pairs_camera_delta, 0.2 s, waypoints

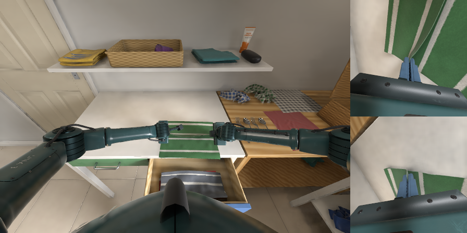R 221 103 716, 1 17 98, 1 98 -17, 2. L -60 95 720, -2 17 98, 2 98 -17, 2. Base. Head 0 43. Camera 1404, 0 -73 -68

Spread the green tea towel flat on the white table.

R: position x=+0 y=+3 z=+3 rotation rx=+0.1 ry=+0.0 rz=+0.0 grip=-2 | L: position x=+0 y=+2 z=+2 rotation rx=+0.6 ry=+0.4 rz=-0.4 grip=-2 | base forward=+0 left=+0 turn_left=+0.0 | head pan=+0.1 tilt=-0.2
